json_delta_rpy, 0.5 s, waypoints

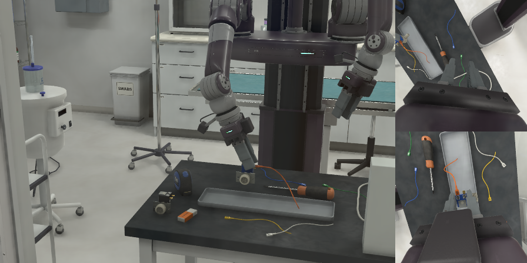R 572 -23 125, -2 44 -90, 100 2 -1, 27. L 350 197 219, 0 -37 -93, -75 61 -24, 30. Base. Camera 1909 229 631, -91 -27 -30, -29 96 0

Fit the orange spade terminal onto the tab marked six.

{"right": {"position": {"x": 0.7, "y": -26.8, "z": -34.1}, "rotation": {"roll": -0.2, "pitch": -0.4, "yaw": -0.2}, "grip": 0.00}, "left": {"position": {"x": -0.1, "y": -0.2, "z": -0.3}, "rotation": {"roll": 0.2, "pitch": 0.3, "yaw": -0.1}}, "base": {"forward": 0.2, "left": -0.1, "turn_left": 0.0}}
